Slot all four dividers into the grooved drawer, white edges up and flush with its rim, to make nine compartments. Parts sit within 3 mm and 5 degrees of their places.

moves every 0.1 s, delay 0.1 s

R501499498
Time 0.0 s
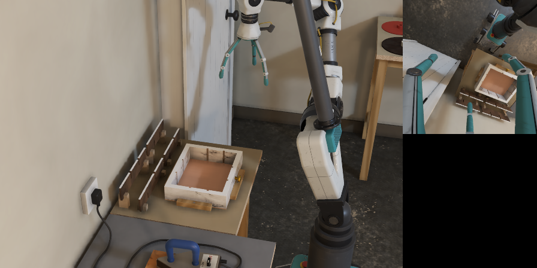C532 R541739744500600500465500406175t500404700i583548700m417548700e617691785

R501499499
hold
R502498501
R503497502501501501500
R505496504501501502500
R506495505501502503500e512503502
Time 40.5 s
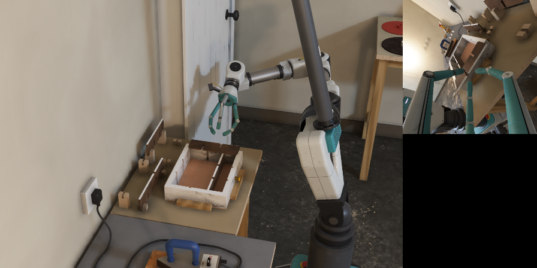C532 R516796735475538411509592537033t500477699i520512700m480511699e622767817

R496515489487500503500
R496514487493501502500
R497512486
R498508488
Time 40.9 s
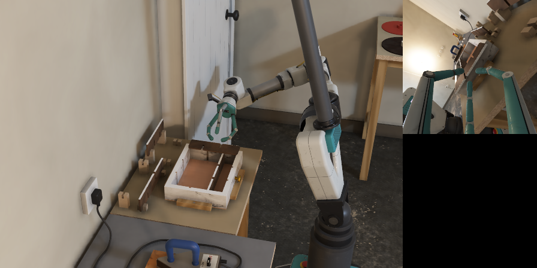C532 R514800732474521406505598521034t500477699i520512700m480511699e621771817

R499504492500500500500
hold
hold
hold
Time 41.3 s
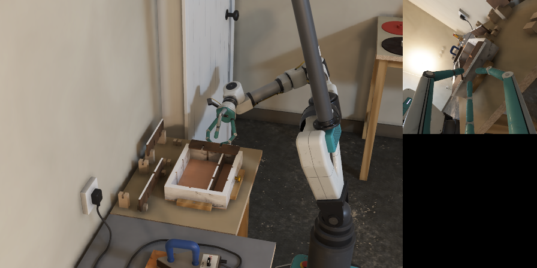C532 R514803729474520406505598520034t500477699i520512700m480511699e620772817

R499499494
R498498489e495497501
R497498485e492498501
R497498484501500500500
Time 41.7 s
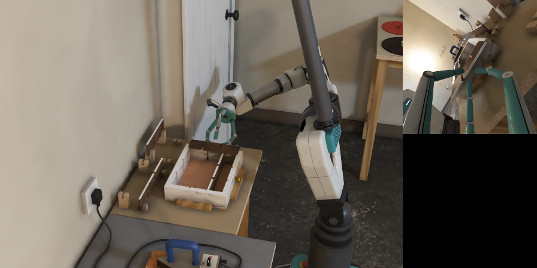C532 R513803727474520406505598520034t500477699i520512700m480511699e619772817

R497498484
R497498485
R498498488
R499499493
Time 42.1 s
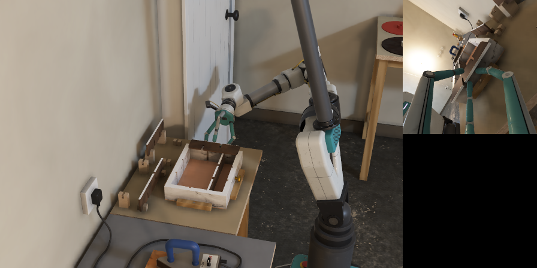C532 R512802723474521406505598521034t500477699i520512700m480511699e616772818

hold
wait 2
Rt500505500i495497500m504498500
hold
Rt500505500i495497500m504498500
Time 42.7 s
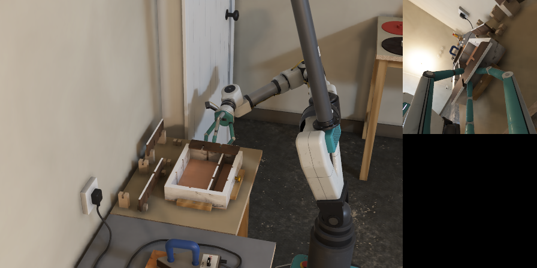C532 R512803722474521406505598521032t500478699i519511700m480511699e616772818

Rt500505500i495497500m504498500
Rt500505500i495497500m504498500
Rt500505500i495497500m504498500
Rt500505500i495497500m504498500
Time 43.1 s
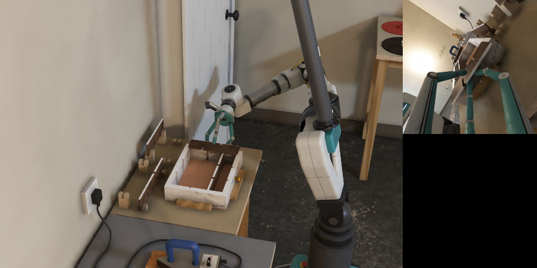C532 R512803722474521406505598521017t500485699i512507700m486508699e616772818

Rt500505500i495497500m504498500
Rt500500499i495497500m504498500
Rt500499499i495496499m504498500
Ri495496499m504497500
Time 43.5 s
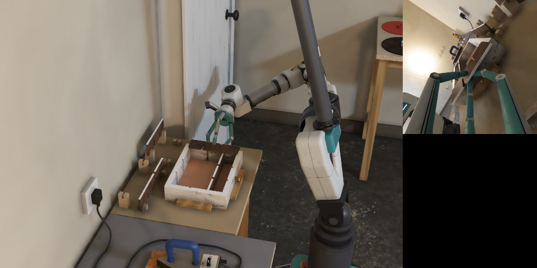C532 R512802722474521406505598521008t500488700i507505700m490506699e616772818

Rt500499500m504497500
Rm504497500
Rt500501500m502499499
Rt500516494i479488489m520489490
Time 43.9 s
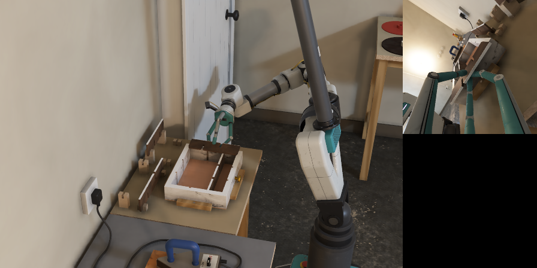C532 R512803722474521406505598521005t500486699i504503700m494503700e616772818

Rt500531486i462478476m537479477
Rt500540479i451472463m548473465
Rt500538481i452472464m547473466
Rt500536482
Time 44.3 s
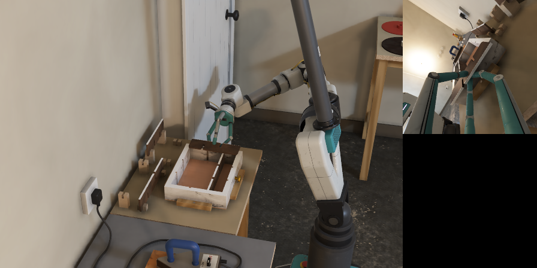C532 R512803722474521406505598521000t500490697i502503699m496503699e616772818

hold
R501495499
R501490499
R501483499501500499500
R500478498503500499500
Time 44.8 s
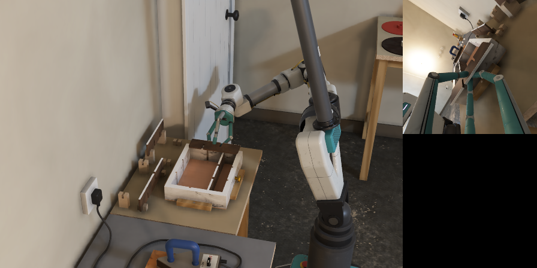C532 R512802722474521406505598521000t500491697i502503699m496503699e616772818

R500475498506500498500
R500474497511500497500
R501473497515500496500
R501472497518500495500
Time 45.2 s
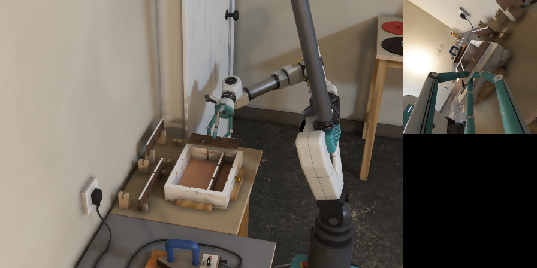C532 R512795722474527407507596526000t500491697i502503699m496503699e616769818

R500473497521500494500
R500474497523500494500
R499476496524500493500e472468498
R499477496525500493500
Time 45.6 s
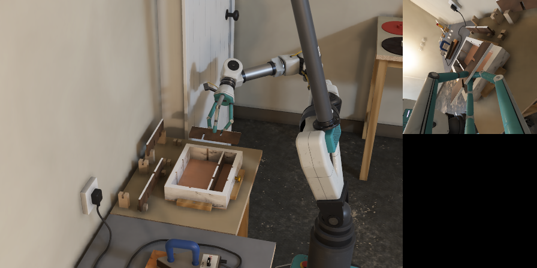C532 R512788722476549416513587547000t500491697i502503699m496503699e611762818

R499479496526500492500
R499481495527500493500
R499484492527500493500
R498486487526500493500
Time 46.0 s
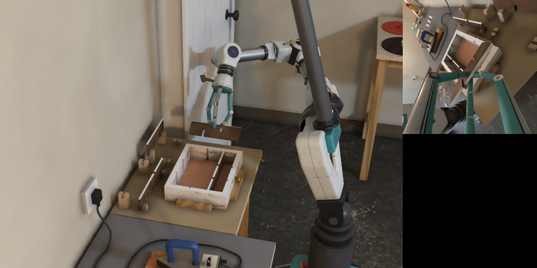C532 R512783722482572433519569570000t500491697i502503699m496503699e599750816

R497488483525505491500e457450475
R495491479523512487500
R495493477521521485500
R495495475519527484500
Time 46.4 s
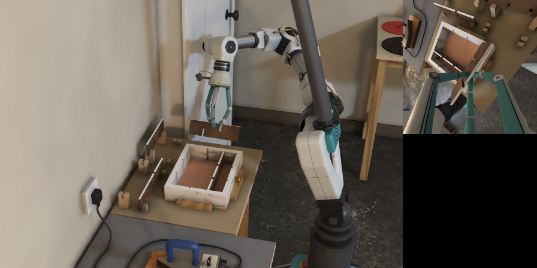C532 R511780719488590458529544585000t500491697i502503699m496503699e584733808

R495497475517532486500
R495498474515536487500e469457458
R495498473511539489500e476461460
R494498474506542491500e483469466
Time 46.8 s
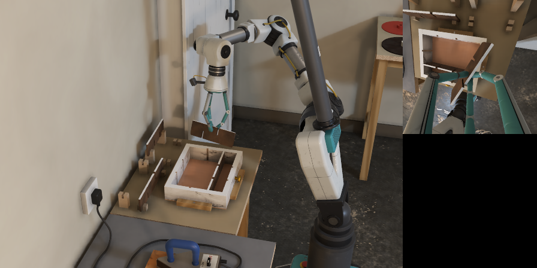C532 R509780713494598480562519576000t500491697i502503699m496503699e571717795

R495499474502544493500e489476473
R495499474499546494500e493480478
R495500474498548494500e494480477
R494500473497549494500
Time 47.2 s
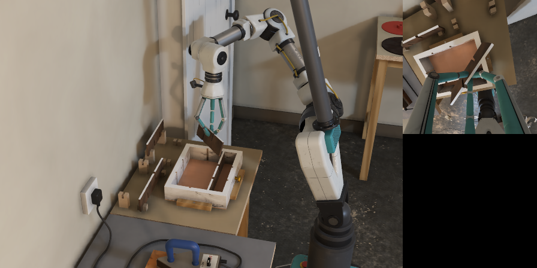C532 R507780705496599488592508538000t500491697i502503699m496503699e566707784

R494502473497550494500e488491480
R494503473497550494500e487493480
R494504472498550493500e484497482
R495504472498550493500e485496481
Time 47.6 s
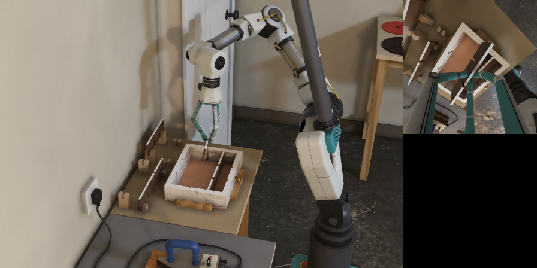C532 R505781696496599487598502482000t500491697i502503699m496503699e563702776

R495505473498550493500e487495480
R495506474498549494500e486498482
R495506475498548494500e488496480
R495506475498547494500e487499483
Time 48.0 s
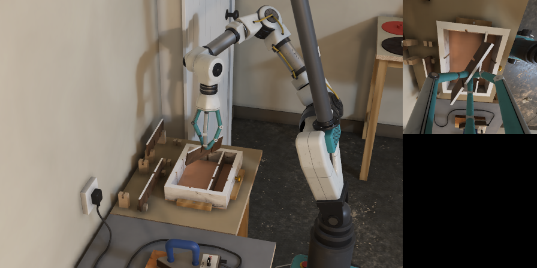C532 R503782688497599487573494432000t500491697i502503699m496503699e559699769

R495506476498545494500e487500483
R495505477498543495500
R495505478498540495500
R496504480498538495500
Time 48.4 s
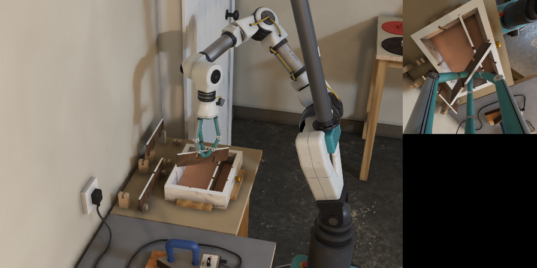C532 R502785680496599487529488405000t500491697i502503699m496503699e555698762

R497504481498535496500
R497504483498531496500
R498503487499524497500
hold
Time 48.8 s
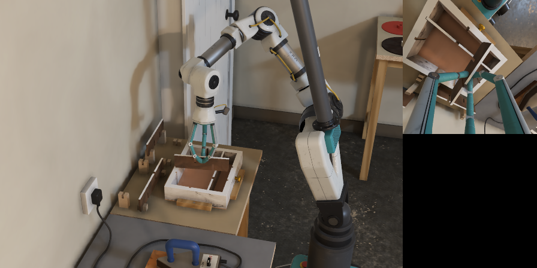C532 R500787674496599486487486402000t500491697i502503699m496503699e554694755

R500500496
R500499498500502500500
hold
hold
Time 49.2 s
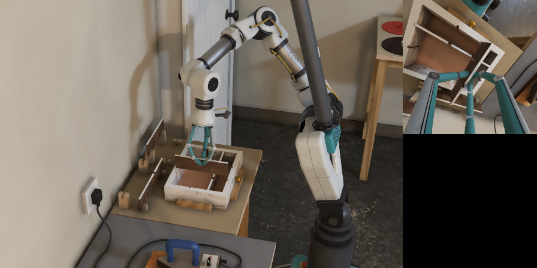C532 R500787672496599486475486404000t500491697i502503699m496503699e554693752

R502501499498499501500
R502504500496498502500
R503506500495498502500
R502507500495498502500
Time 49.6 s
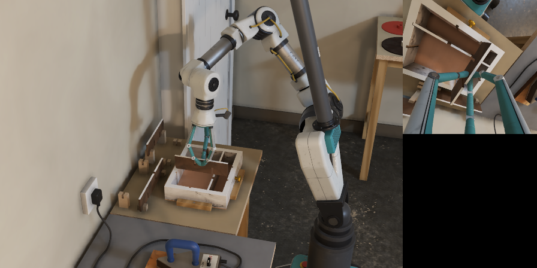C532 R500788672495599485476484404000t500491697i502503699m496503699e554694754

R502507499
R501508499498499501500
R501510499
R501512499
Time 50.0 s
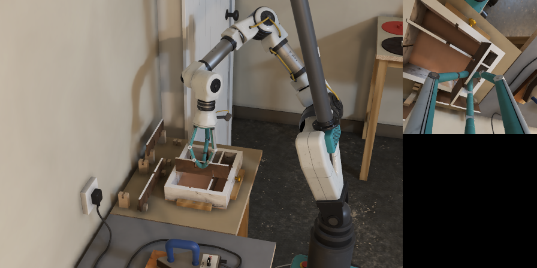C532 R500790672494598480478479405000t500491697i502503699m496503699e554696757

R501515499
R501518499
R500520498
R500521499
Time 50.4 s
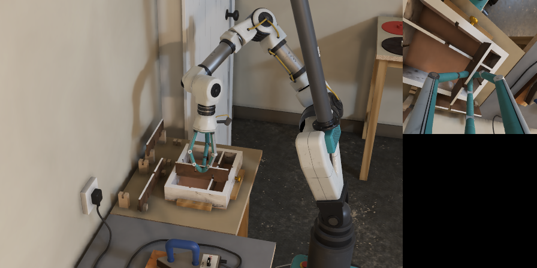C532 R500795672494598479478479405000t500491697i502503699m496503699e553697758

R500521499
R501520499
R501516499
R501511499
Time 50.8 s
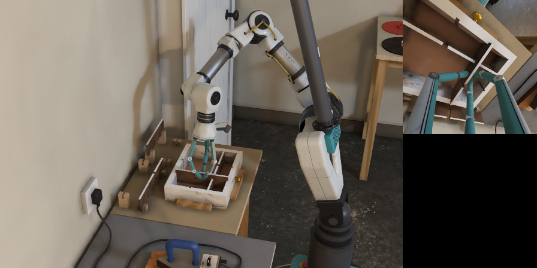C532 R500802672494598479478479405000t500491697i502503699m496503699e550699757

R501506499
hold
hold
Rt500527488i463477476m537478477
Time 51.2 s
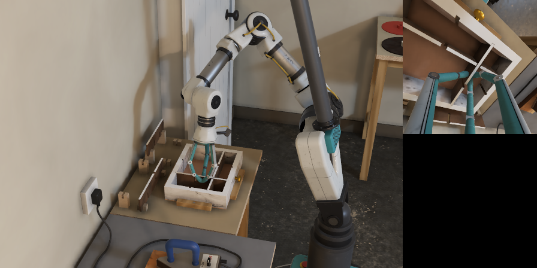C532 R500805672494598479478479405000t500491696i502503699m496503699e549700757

R500499499t500509497i486492494m513492494
Rt500499500i501500500m499500500
Rt500499500i501500500m499500500
R501499498t500499500i501500500m499500500
R501498498t500499499i501500499m499500499
R501495498t500494500i506502499m495503499
R501490499t500486502i516507499m489506500
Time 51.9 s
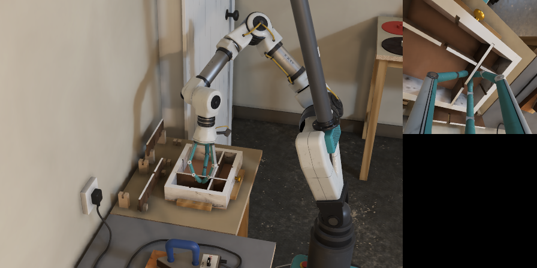C532 R500805672494598480478479405005t500488697i505505700m493505699e549700757

R501476499
R499462499500499500500t500494502i508504500
R493451498501493501500t500501501
R485450498503485502500t500503500m499500500
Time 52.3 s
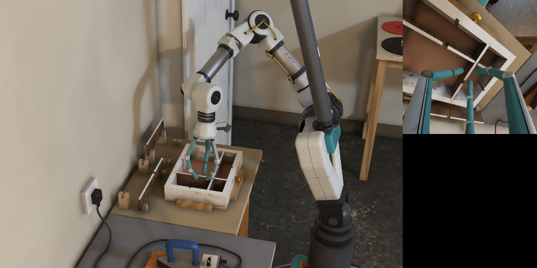C532 R500799672494598480478479405033t500475699i520512699m482511699e551699757

R471466496506471504500t500503500
R459485495508458506500
R450503495509449506500e460529475
R446512495510446505500
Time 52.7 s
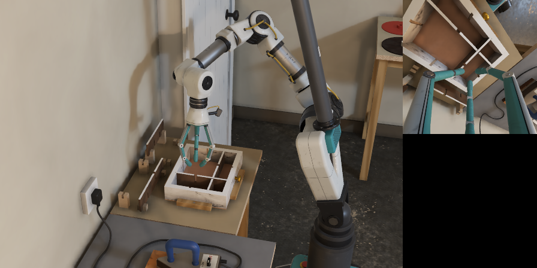C532 R492787672495598483506483402031t500478699i519511699m482511699e548700755

R445515495510445505500
R446516494509444504500
R446517495509444503500
R448517495508445502500
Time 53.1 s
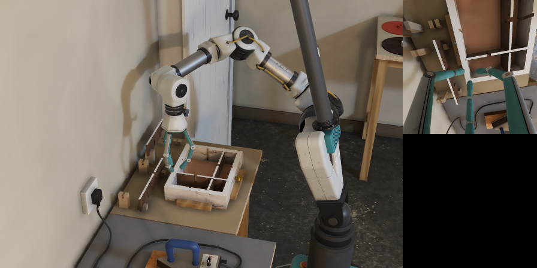C532 R474791671498600492563494423030t500478699i519511699m482511699e534711744

R457514496507455501500
R469510497505466501500
R483505498503481501500
R493501499501491501500
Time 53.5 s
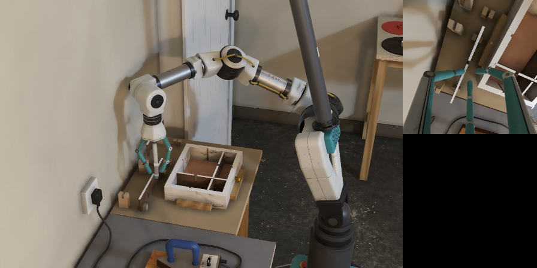C532 R459797670501600499594499467030t500478699i519511699m482511699e525723731

R498499499
hold
hold
R501510499t500502500i499499500m502499500
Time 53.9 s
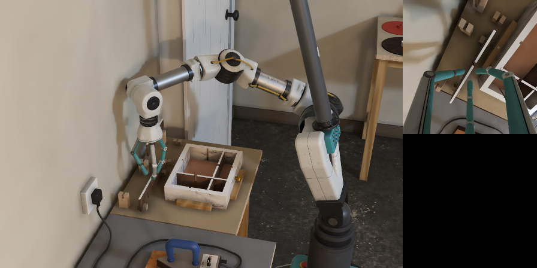C532 R457797670500600500597500474030t500478699i519511699m482511699e524724729

R501519499t500504500i497498500m504497500
R501523499t500504500
R501518499t500504500i497498500m504498500
R501510498t500504500i497498500m504498500
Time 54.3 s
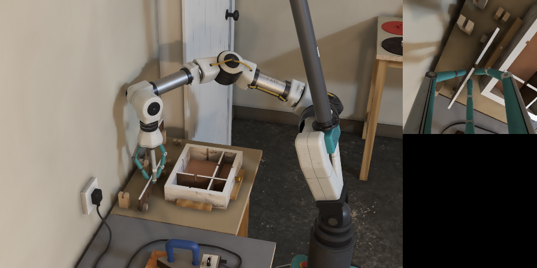C532 R457803670500600500597500474023t500482699i516510699m485508699e524726730

Rt500504500i497498500m504498500
Rt500504500i497498500m504498500
Rt500504500i497498500m504498500
Rt500504500i497498500m504498500
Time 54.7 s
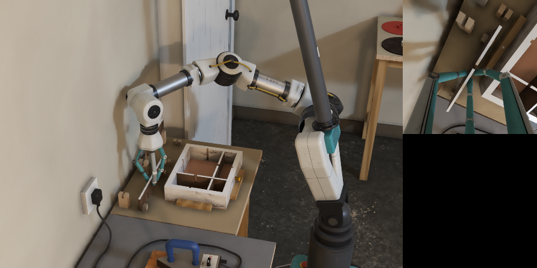C532 R457805670500600500597500474013t500488699i513507699m490506699e523727730

Rt500504500i497498500m504497500
Rt500499500i497498501m504497500
Ri497498501m500499500
Ri496498500
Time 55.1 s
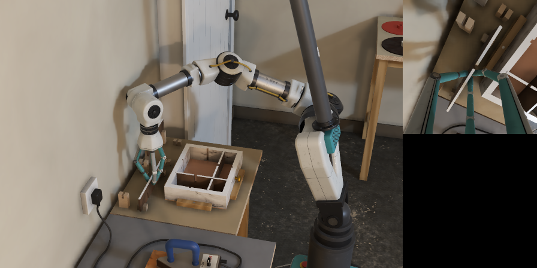C532 R457805670500600500597500474007t500488700i509505700m494505700e523727730

R501498499i495497500
R501493499i495497500
R501487499t500508497i491494496m510494496
R501483499t500524490i475484485m529483485
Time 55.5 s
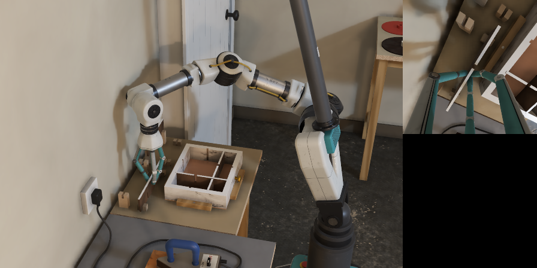C532 R457804670500600500597500474005t500487700i505504700m493505700e523727730

R502481499t500538481i460475471m544474471
R509475502t500539479i454473466m547472466
R519467506t500538480
R537460513e520469527
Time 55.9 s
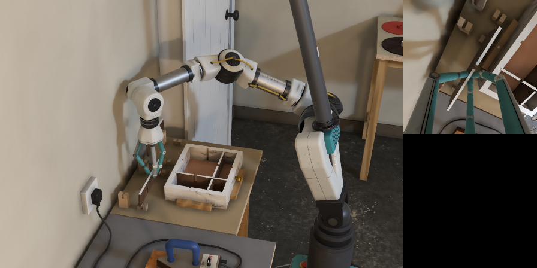C532 R458797670500600500597500474000t500492697i503504699m496504698e524725730

R552459519e528462538
R562468523
R566480525500499499500
R567497525
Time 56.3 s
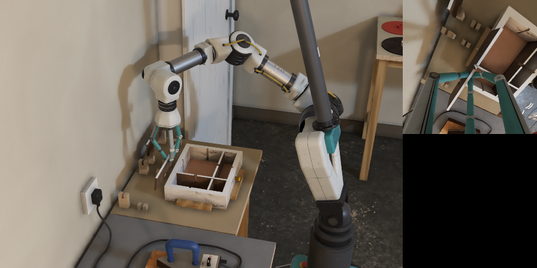C532 R474785677499600500597501474000t500492697i503504699m496504698e533712742

R564508524
R554512520
R540510514
R523506507
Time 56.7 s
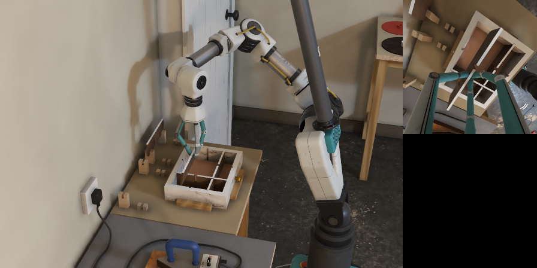C532 R494787685499600500597501475000t500492697i503504699m496504698e543707758

hold
hold
hold
hold
R499498499499500496500
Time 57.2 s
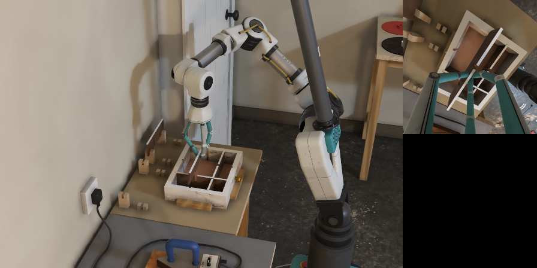C532 R498789686500600500597500475000t500492697i503504699m496504698e545707761

R498497500498499493500
R497496500497499490500
R497496500497499490500
R499497499498499493500
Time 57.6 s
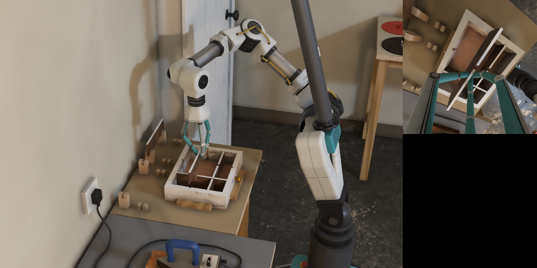C532 R498788686507600498597493476000t500492697i503504699m496504698e543709761

R500498499
hold
hold
hold
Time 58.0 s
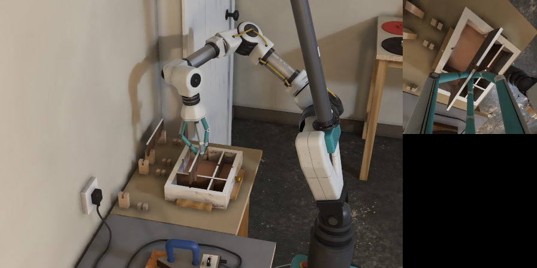C532 R498788686513599496596487477000t500492697i503504699m496504698e541712761

R501501499
R501504499
R501507499
R500509499
R500510499
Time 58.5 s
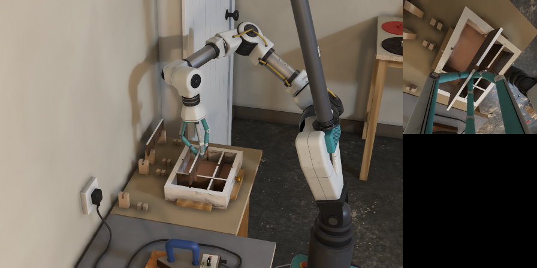C532 R498789686513599496596487477000t500492697i503504699m496504698e541712761

R501512499e498505503
R501514498e497505501
R501517498e496508503
R500520498e495510504
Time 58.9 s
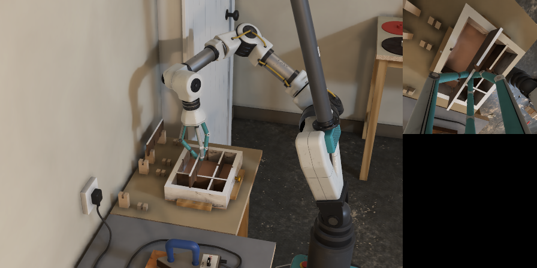C532 R498793687513599496596487477000t500492697i503504699m496504698e541713762

R500522499e494511503
R500521499e495509502
R501519499
R501516499
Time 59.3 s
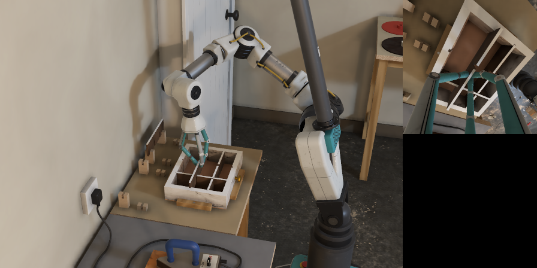C532 R498800686513599496596487477000t500492697i503504699m496504699e539716762

R501511499
R501506499
hold
Rt500536482
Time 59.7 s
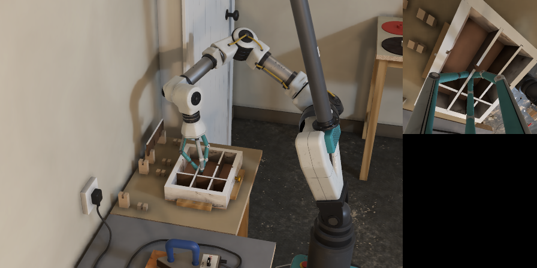C532 R498805686513599496596487477000t500492697i503504699m496504698e538718762

hold
hold
Rt500519492i475484486m525484486
R500500498t500500499i500500501m500500501
R501499498t500499500i501500500m499500500
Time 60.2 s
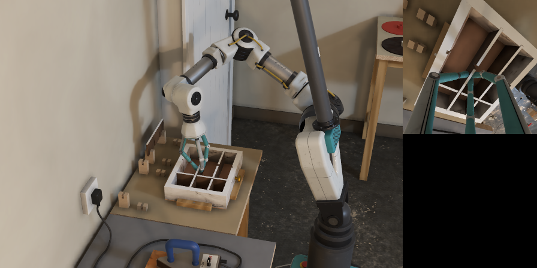C532 R498805686513599496596487477000t500492697i503504699m496504699e538718762

Rt500499500i501500500m499500500
R501498499t500499500i501500499m499500499
Rt500498500i501500499m499500499
R500495499t500489501i512505499m490505500
R500491499t500485502i516507500m488505500
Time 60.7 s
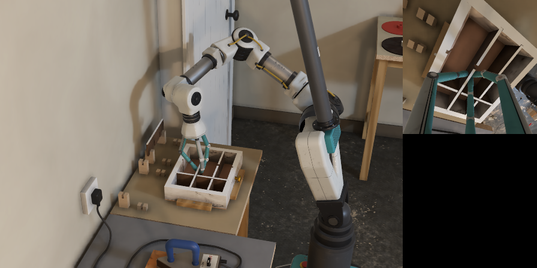C532 R498805686513599496596487477006t500488697i506506699m493506699e538718762

R501485499t500490502i511505501
R501479499500499500500t500498501i504501500m496501500
R498467502499494501500t500503500i499499500
R494456507499485503500t500503500i499499500
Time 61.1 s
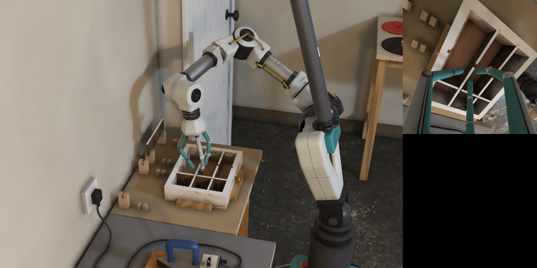C532 R498801686513599496596487477033t500475699i519512700m482511699e539716762

R487457515498471505500
R483465522498458507500e506501511
R478480526498450508500e503510516
R477490528499446508500e502512516
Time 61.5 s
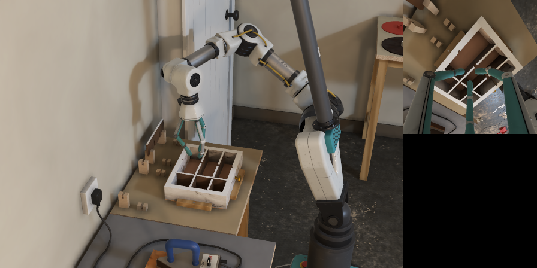C532 R494788691509600497600491504030t500478699i518511699m482511699e541714764

R477496528500445508500
R477498528501444508500
R476499528502444507500
R476499528504444507500
